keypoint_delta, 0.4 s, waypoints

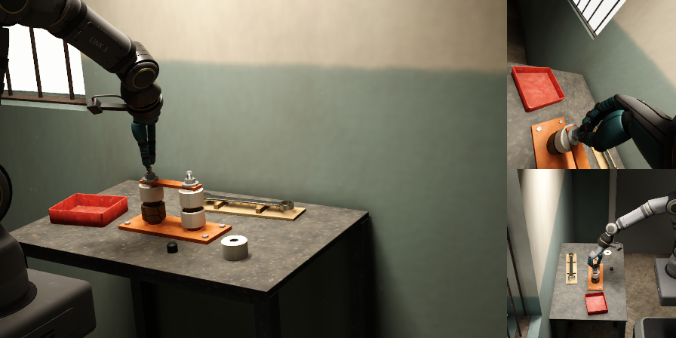R -216 389 1420, 0 100 0, 2 0 100, 9, tips 13 28 104, 21 51 105, 7 49 105. Base. Camera 1319, -2 28 96, 100 6 0

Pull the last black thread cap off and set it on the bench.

R500496499501500510500500492t502522490i498490496m498488494 B500500500
